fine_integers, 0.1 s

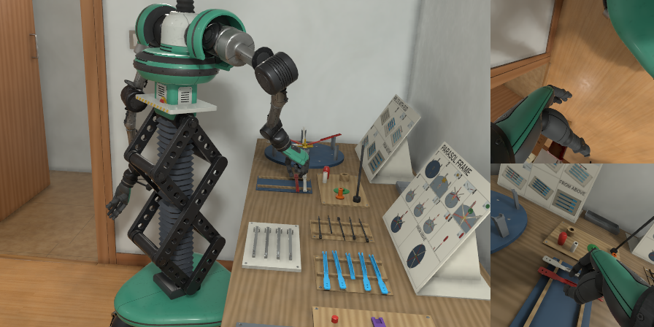R 289 -329 804, 16 22 -96, 78 -63 -1, 8, tips 15 30 124, 15 63 126, 6 44 74, -10 40 66, -22 39 59. L -163 356 489, -84 -16 -51, -37 -53 76, 96, tips 15 12 123, 21 -106 124, 4 -106 125, -13 -107 122, -28 -104 102. Base. Camera -861 -1580 1426, 56 76 -33, 81 -58 4
28915,-32912,80374,-27015,-12838,-3587,807,1476,3039,12440,1509,6324,12582,620,4368,7427,-974,4010,6577,-2162,3892,5942,-16323,35567,48856,20797,-10189,-10534,9600,1507,1202,12308,2110,-10566,12424,397,-10620,12530,-1254,-10690,12154,-2814,-10437,10222,0,0,0

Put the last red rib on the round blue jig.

28914,-32906,80042,-27017,-12836,-3582,828,1485,2993,12447,1492,6312,12576,605,4336,7451,-978,4021,6573,-2102,3966,5857,-16317,35564,48858,20800,-10191,-10529,9600,1501,1195,12310,2112,-10562,12425,397,-10616,12531,-1257,-10692,12153,-2815,-10435,10223,11,11,3
